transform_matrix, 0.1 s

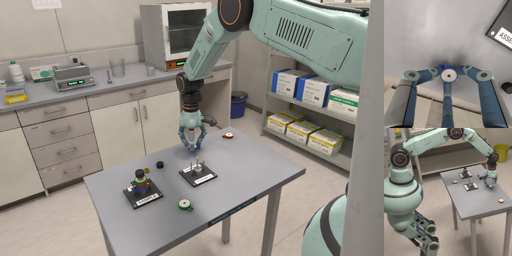R 592 17 21, -1 0 -100, 3 100 0, 30, tips 0 -22 146, 21 13 146, -20 10 145. Base. Camera -145 427 524, 78 -43 -45, -50 -86 -3
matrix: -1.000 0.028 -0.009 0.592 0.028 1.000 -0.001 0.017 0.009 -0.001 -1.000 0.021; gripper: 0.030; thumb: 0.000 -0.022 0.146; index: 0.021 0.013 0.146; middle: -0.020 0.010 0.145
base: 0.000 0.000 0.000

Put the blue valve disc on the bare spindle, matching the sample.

matrix: -0.989 0.147 -0.010 0.583 0.147 0.989 0.000 0.021 0.010 -0.001 -1.000 0.044; gripper: 0.016; thumb: 0.000 -0.011 0.141; index: 0.005 0.003 0.138; middle: -0.007 0.004 0.139
